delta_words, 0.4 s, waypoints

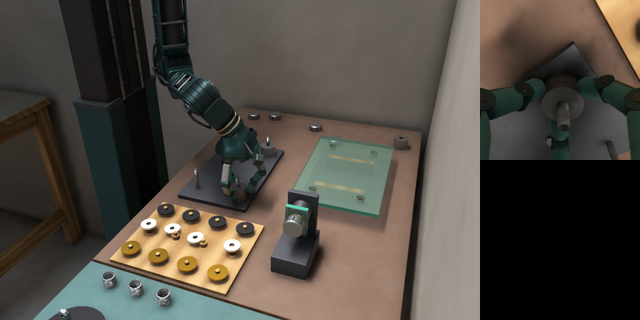R -21 579 860, 0 100 0, -100 0 -1, 37, tips 0 -25 152, 24 14 152, -23 14 152. Base. Camera 619, -2 51 86, 100 3 0

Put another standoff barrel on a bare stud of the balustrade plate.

R up 87 ccw 2 open 29t500484500i512507500m488507500 B500500500
